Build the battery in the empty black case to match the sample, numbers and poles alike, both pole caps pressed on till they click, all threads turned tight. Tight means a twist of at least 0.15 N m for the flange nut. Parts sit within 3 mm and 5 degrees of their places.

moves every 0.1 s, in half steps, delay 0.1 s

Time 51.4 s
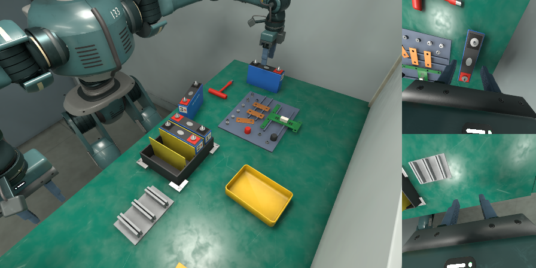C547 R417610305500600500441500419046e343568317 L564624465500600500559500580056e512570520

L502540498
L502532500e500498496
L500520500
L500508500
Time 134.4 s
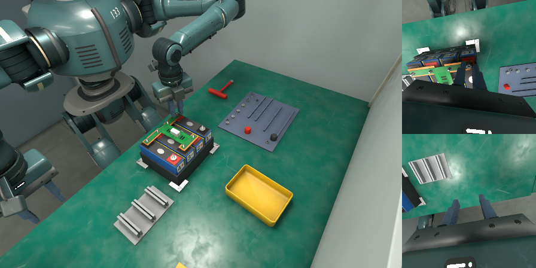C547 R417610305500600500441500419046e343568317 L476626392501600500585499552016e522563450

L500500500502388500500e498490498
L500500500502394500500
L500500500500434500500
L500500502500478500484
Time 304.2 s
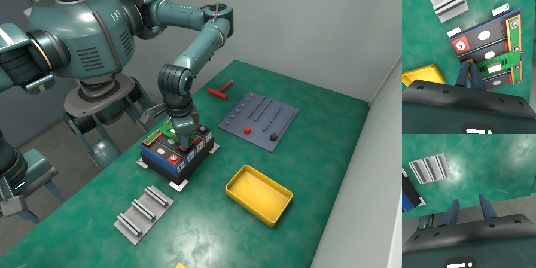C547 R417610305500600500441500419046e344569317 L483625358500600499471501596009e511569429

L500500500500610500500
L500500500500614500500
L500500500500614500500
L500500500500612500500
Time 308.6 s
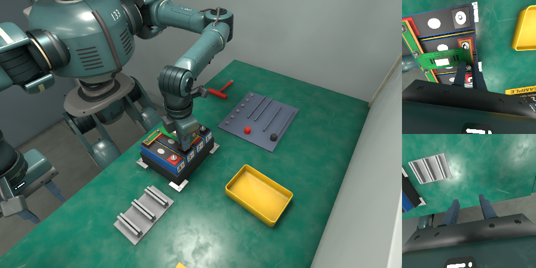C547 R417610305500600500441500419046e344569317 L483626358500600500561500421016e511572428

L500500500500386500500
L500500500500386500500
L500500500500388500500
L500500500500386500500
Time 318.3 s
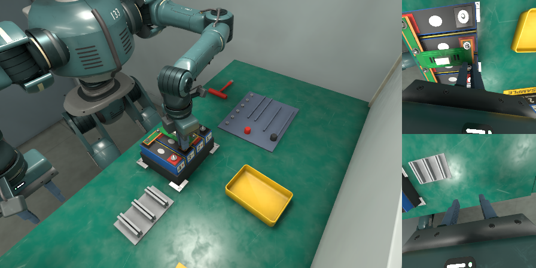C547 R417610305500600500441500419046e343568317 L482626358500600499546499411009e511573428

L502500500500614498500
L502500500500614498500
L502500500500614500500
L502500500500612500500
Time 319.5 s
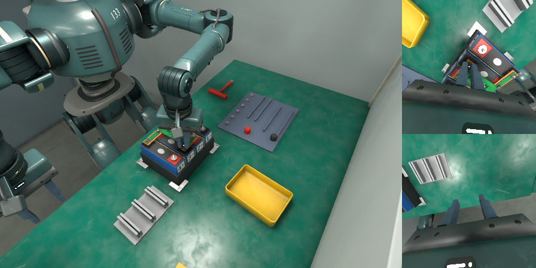C547 R417610305500600500441500419046e343568317 L482626358500600500402500521009e511573428

L500500500500498500510
L500500500500498500507
hold
L500500500
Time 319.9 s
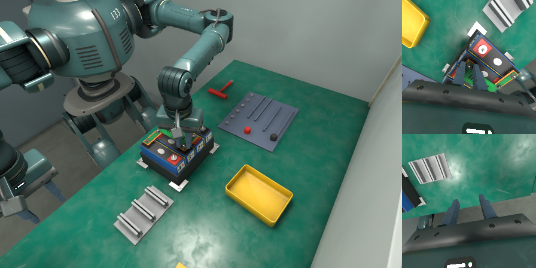C547 R417610305500600500441500419046e343568317 L483626358501600500402500521018e511573428

L500500500498492500500
L500500500500452500500
L500500500500410500500
L500500500500390500500
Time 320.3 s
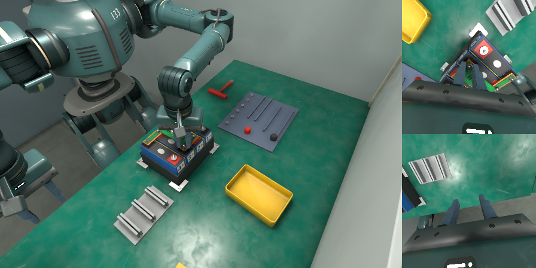C547 R417610305500600500441500419046e343568317 L483626358500600500400500505016e511573428

L500500500500386500500
L500500500500386500500
L500498500500388500500
L500498500500386502500
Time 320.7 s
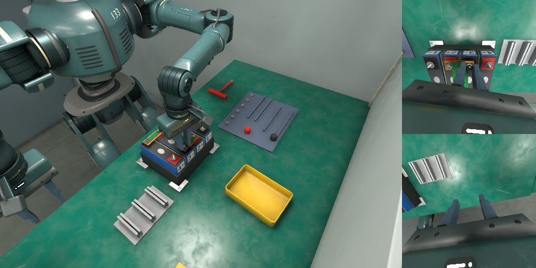C547 R417610305500600500441500419046e343568317 L483626358501600500431500428016e511573428

L500500500500386502500
L500502500500386500500
L500500500500386500500
Re502500500 L498500500500386500500e500492500
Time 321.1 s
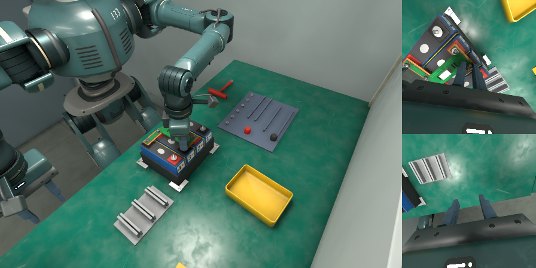C547 R417610305500600500441500419046e343568317 L483626358500600500511500401016e511573428

L500500500500386500500
L500500500500386500500
L500500500500384502500
L500500500500384502500
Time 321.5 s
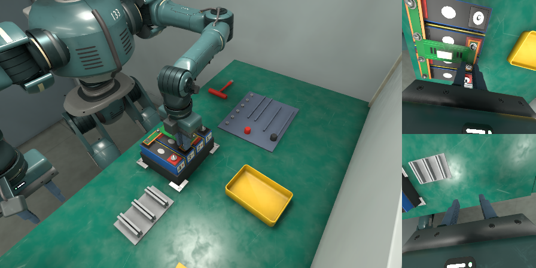C547 R417610305500600500441500419046e343568317 L482626358500600499583499444016e511572428

L500500500500386500500
L500500500502388500500
L500500498500386500500
L500500498500386500500
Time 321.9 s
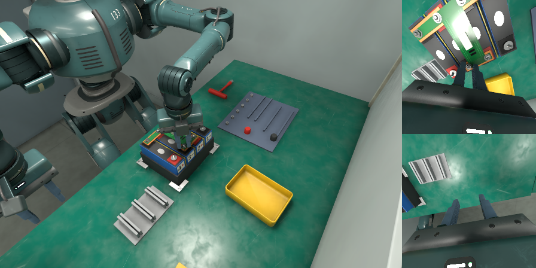C547 R417610305500600500441500419046e343568317 L482626358500600499596500528016e511572429

L502500500500386500500
L500500500500386500500
L500498500500386500500
L500498500500386500500
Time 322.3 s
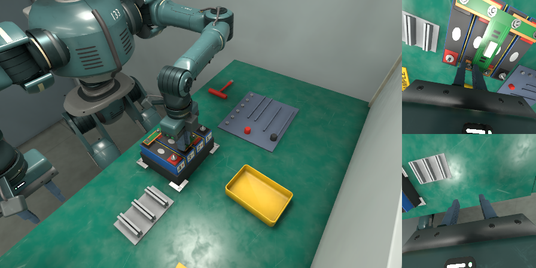C547 R417610305500600500441500419046e343568317 L483626358501600499540501592016e511572428

L500500500500394502500
L500502500500434502500
L500500500502476500484
hold
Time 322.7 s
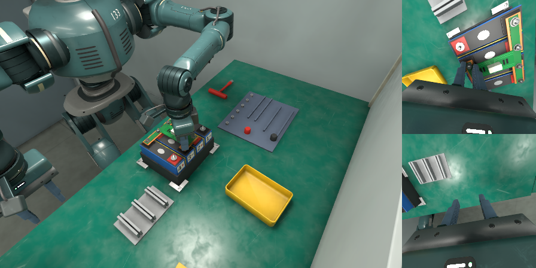C547 R417610305500600500441500419046e343568317 L483626358501600499470501595016e511571428

L500500500
hold
L500500500498508500500
L500500500498548500500
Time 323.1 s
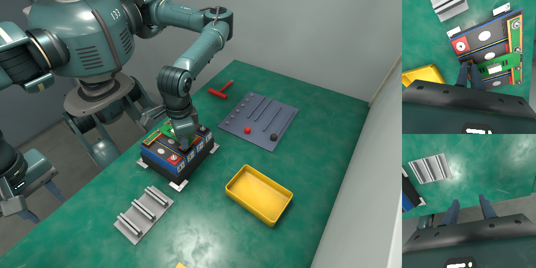C547 R417610305500600500441500419046e343568317 L483626358501600500469501595009e511571428

L500500500500592500500
L500500500500610500500
L500500500500612500500
L500500500500612500500
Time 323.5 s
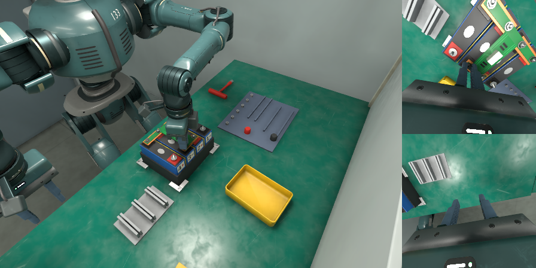C547 R417610305500600500441500419046e343568317 L483626358501600499526501597009e511572428

L500500500500612500500
L500500500498614500500
L500502500498614500500
L500502500500612500500
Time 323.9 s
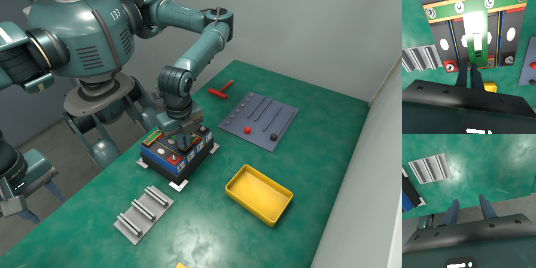C547 R417610305500600500441500419046e343568317 L482626358500600499590500543009e511572428

L500502500500612500500
L500502500500614500500
L500502500498614500500
L500502500500614500500
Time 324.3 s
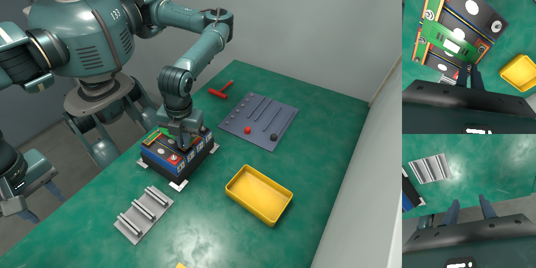C547 R417610305500600500441500419046e343568317 L482626358500600500591500459009e511572428

L500502500500614500500
L502502500500612500500
L502502500500612500500
L502502500500614500500
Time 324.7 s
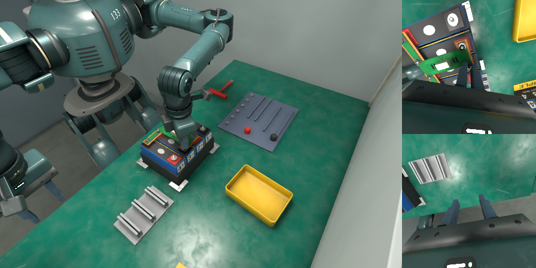C547 R417610305500600500441500419046e343568317 L482626358500600500528500404009e511573428

L502502500500614500500
L502502500500612500500
L502502500500614500500
L502502500500614500500
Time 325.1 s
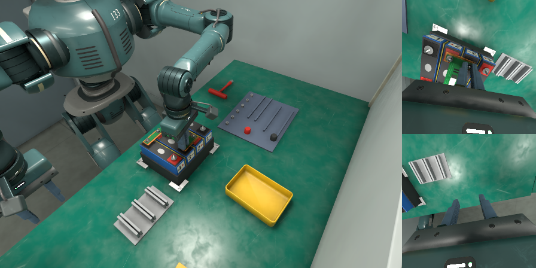C547 R417610305500600500441500419046e343568317 L482626358500600500454500411009e511573428

L502502500500614498500
L500502500498614498500
L500502500500608500500
L500502500500568500500
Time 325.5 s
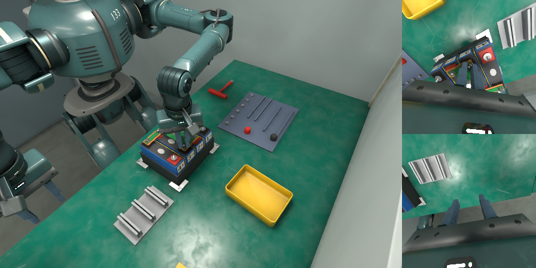C547 R417610305500600500441500419046e343568317 L482626358501600500401501488010e511573428

hold
L502502500500504500500
hold
hold
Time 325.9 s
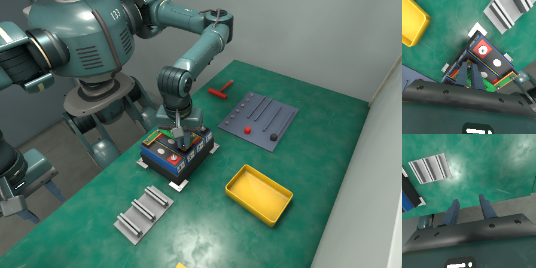C547 R417610305500600500441500419046e343568317 L482626358501600500402501518010e511573428

L502502500500498500510
hold
L500500500500500500500
hold
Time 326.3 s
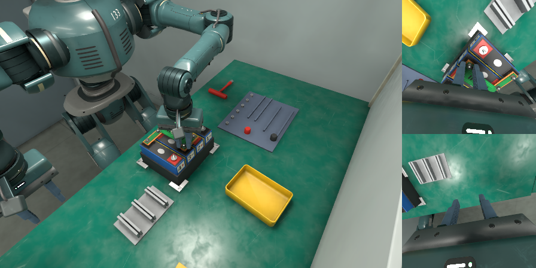C547 R417610305500600500441500419046e343568317 L483626358501600500402501518018e511573428

L500494500
L506474503
L517454511500496500517
L547460532500484500500
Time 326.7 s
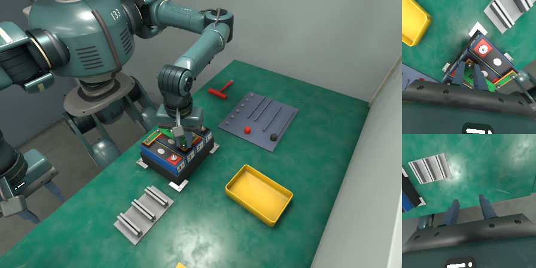C547 R417610305500600500441500419046e343568317 L483624358501600500402501518020e511572429

L577480552500468500500
L594504562500452500500
L600520566500440502500
L600532568502440502500
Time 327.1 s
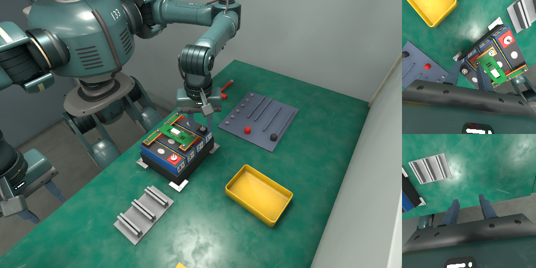C547 R417610305500600500441500419046e343568317 L498619368501600499400501495037e519570441

L600538568502442500500
L600544564500440500500
L596548562500440500500
L585556557500454500500
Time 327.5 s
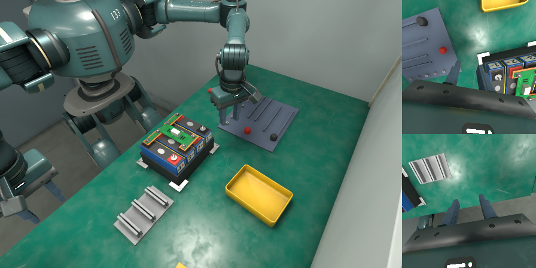C547 R417610305500600500441500419046e343568317 L520627383500600500413500450037e525574459

L570560548502472500500
L547554532502486500500
L523544514500496498500e501510508
L508526505
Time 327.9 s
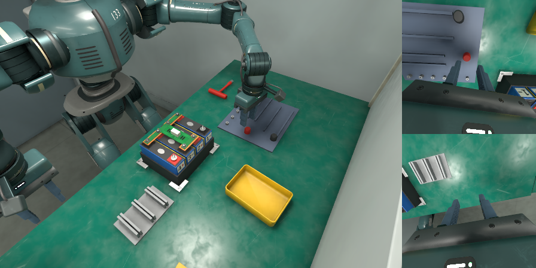C547 R417610305500600500441500419046e343568317 L536639394499600500428500430037e526580468

hold
hold
hold
L498516498
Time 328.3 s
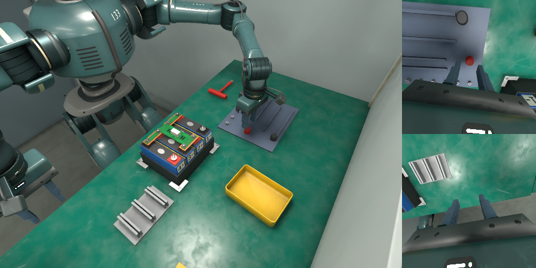C547 R417610305500600500441500419046e343569317 L537643394500600500428500430037e526580469

L498534498
L498540498
L498534498
L500520500
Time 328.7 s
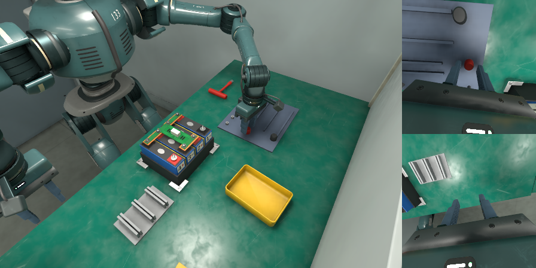C547 R417610305500600500441500419046e343569317 L536649394500600500428500430037e526582468

L500508502
hold
hold
L500500500500500500463
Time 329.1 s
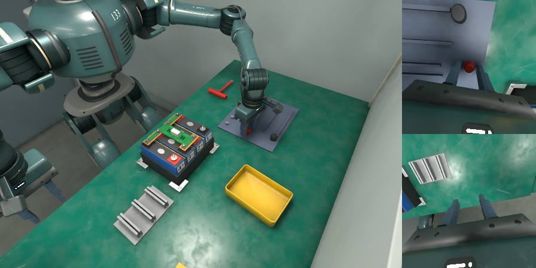C547 R417610305500600500441500419046e343569317 L536651394500600500428500430037e526584468

hold
hold
hold
hold
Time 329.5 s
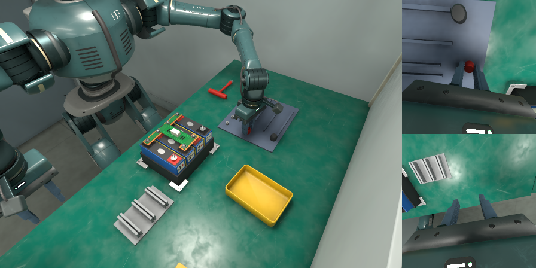C547 R417610305500600500441500419046e343569317 L536651394500600500428500430022e526584468

hold
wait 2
L498472498
L491442493
L474422480
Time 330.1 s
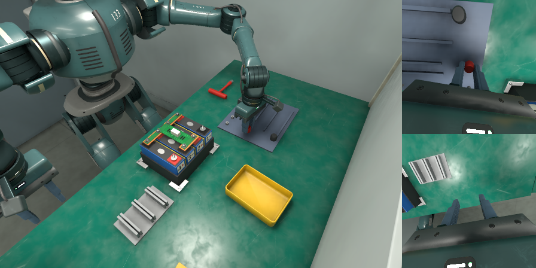C547 R417610305500600500441500419046e343569317 L536647394500600500428500430022e526583468

L455416466500502500500
L434424451500510500500
L419438441500518502500
L410452433500520502500
